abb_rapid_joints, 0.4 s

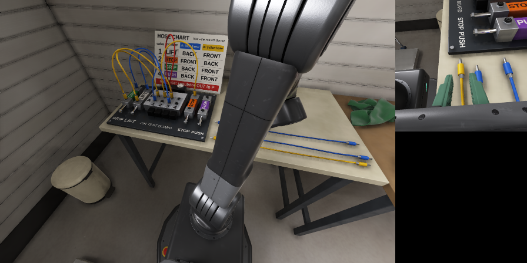R joints 27 16 107 43 86 48, 324 -17 53, 1 77 -64, 100 0 1, 26. Torso joints 287. Base. Head 13 48. Camera -93 17 506, 65 15 -74, 23 -97 0
MoveAbsJ [27.1,15.9,107.4,43.3,86.1,47.8], vmax, fine, tool0;
g_MoveTo 26.5;
Set_torso [286.7];
Set_base [0.0,0.0,0.0];
Set_head [13.1,48.0];

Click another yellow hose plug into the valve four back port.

MoveAbsJ [26.6,16.1,107.4,43.5,85.7,48.0], vmax, fine, tool0;
Set_base [-0.2,-0.1,0.0];
